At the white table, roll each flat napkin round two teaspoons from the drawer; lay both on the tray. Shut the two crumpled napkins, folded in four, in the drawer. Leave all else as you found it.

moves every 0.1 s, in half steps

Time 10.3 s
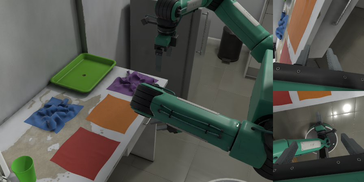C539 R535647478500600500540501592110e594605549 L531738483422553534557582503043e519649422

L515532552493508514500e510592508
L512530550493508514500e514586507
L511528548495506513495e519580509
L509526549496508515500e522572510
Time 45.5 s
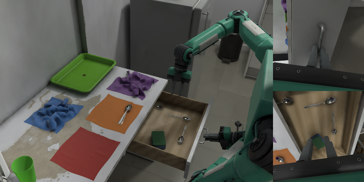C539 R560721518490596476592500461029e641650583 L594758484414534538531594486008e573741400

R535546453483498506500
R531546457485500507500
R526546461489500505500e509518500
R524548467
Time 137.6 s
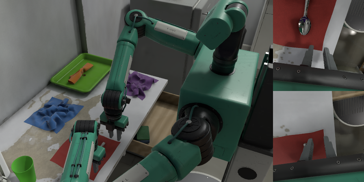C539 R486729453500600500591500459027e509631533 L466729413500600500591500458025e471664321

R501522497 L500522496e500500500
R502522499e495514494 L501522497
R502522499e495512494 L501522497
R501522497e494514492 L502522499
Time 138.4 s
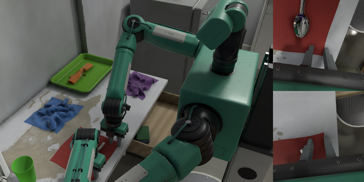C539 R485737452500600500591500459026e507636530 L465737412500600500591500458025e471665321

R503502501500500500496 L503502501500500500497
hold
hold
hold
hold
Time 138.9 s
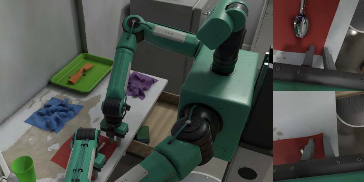C539 R485737452500600500591500459023e507636530 L465737412500600500591500458022e471665321

R501502502500500500496 L501502502500500500496
R499502503
R497502503500500500496 L499502503500500500496
R497502503 L497502503
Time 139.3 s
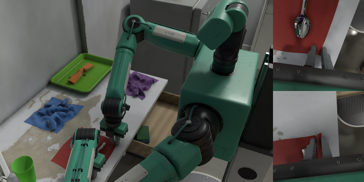C539 R485737452500600500591500459015e507636530 L465737413500600501591500458014e471665321

R497502503500500500496 L496502502500500500496
R495502504 L496502502
R497502503500500500497 L496502502498500501497
R497502503 L497502503
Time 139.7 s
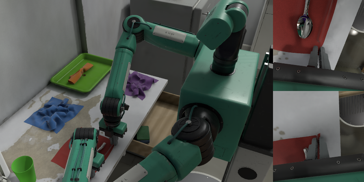C539 R484737452500600500591500459006e507636530 L464737413500600500591500458005e471666321

R500502504500500500497 L499502503500500500497
R500502504
L500502500
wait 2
L502502499500498500505
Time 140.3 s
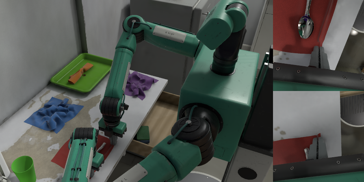C539 R484737452500600500591500459002e507636531 L464737413500600501591500458002e471666321

hold
hold
R504498505 L503498503
R505494506 L504494505
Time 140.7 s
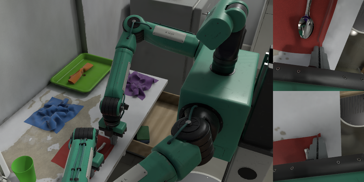C539 R484737453500600500591500459002e507636531 L464737413500600501591500459002e471666321

R505492511 L504490509
R509490514 L506490513
R511494519 L511494519
R514496525 L514498525498500501500
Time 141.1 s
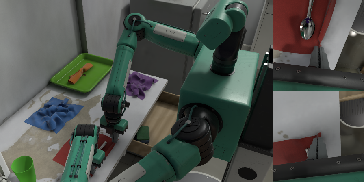C539 R485736456500600500591500459002e508635533 L465736417500600501591500459002e469666324

R518498534 L518498534
R522498543 L522498543
R525500548 L525498548
R528500551 L525498550
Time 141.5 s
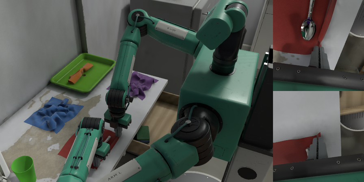C539 R489736465500600500591500459002e512633541 L469736426500600500591500459002e464669332

R527500549 L525498548
R524498546e524490537 L524498546
R520498539e521492530 L520500539
R517498532e517492523 L516500530
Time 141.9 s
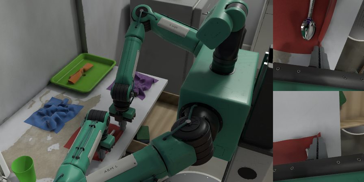C539 R493736474500600500591500459002e517631549 L473736435500600500591500459002e460671342

R513498523 L512498521
R510498517 L508496518
R509498514 L506496513
R507498510 L506498508
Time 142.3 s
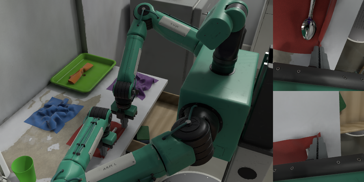C539 R495735477500600500591500459002e519630552 L475735438500600500591500459002e458673346

hold
hold
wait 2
R501490502499500498500 L501490502499500498500
R499482503498500496500 L499480503498500496500
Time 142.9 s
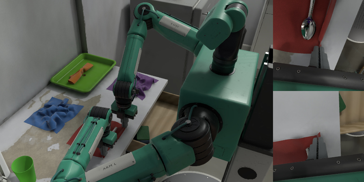C539 R495735478501600500591499459002e520630553 L475735438501600500591499459002e458673347

R497478503497500495500 L497476503497500495500
R497480503497500495500 L496480502497500495500
R495482504497500495500 L495482503497500495500
R495484504497500495500 L493484503497500495500
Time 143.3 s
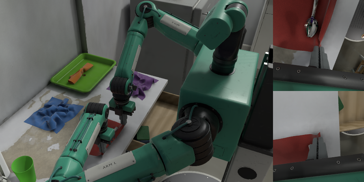C539 R494731478505600498591495459002e521629554 L474731439505600499591495459002e457671348

R495486504497500495500 L494486505496500495500
R494488505497500495500 L494488505496500495500
R494492505496500491500 L493490503496500491500
R494494505494500487500 L491492504495500489500
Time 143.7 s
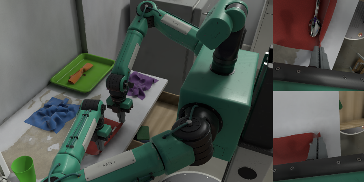C539 R492728479510599495591489459002e522630556 L472729440510599496591489459002e456670349

R492494506493500485500 L491494504494500487500e494494516
R490494507494500487500 L490494507491500486500e491490519
R489494505494500487500 L487494506491500486500e493496519
R488494508493500485500 L487494506494500487500
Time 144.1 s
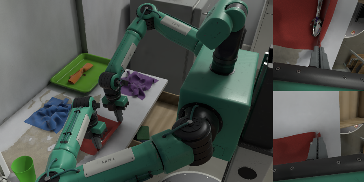C539 R489727480519598491589479460002e522633557 L469728441520598491589478460002e455668353

R488496508493500485500 L488496508494500487500
R488498508493500485500 L488496508493500485500
R488498508493500485500 L488498508493500485500
R488500508493500485500 L487500506493500485500
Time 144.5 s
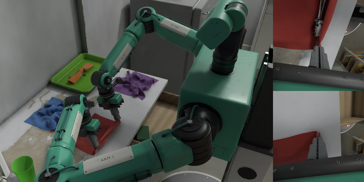C539 R486727482530594486586467461002e522638557 L466727442530595487586467461002e454669356

R488502508494500487500 L487502506493500485500
R487504506494500487500 L487504506494500487500
R487508506493500485500 L487506506492500488500
R490508507491500486500 L489508505492500488500
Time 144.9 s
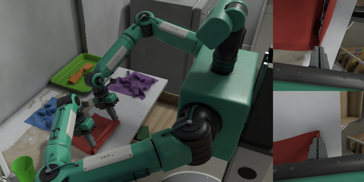C539 R483728483538591483583458463002e520643556 L463728444538591483583458462002e453671361

R492508506494500487500 L490508507494500487500
R492508506495500489500 L492508506495500489500
R493510503496500491500 L493510503496500491500
R494512505496500491500 L495512503496500491500
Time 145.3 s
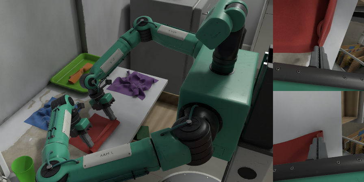C539 R481730484546586479578449465002e519648555 L461730445546586480579449465002e453673365

R495514504496500491500 L495514503495500489500
R495514504496500491500e489522485 L495512503494500492500
R497508503497500495500e493512490 L496508502496502495500
Re495506494
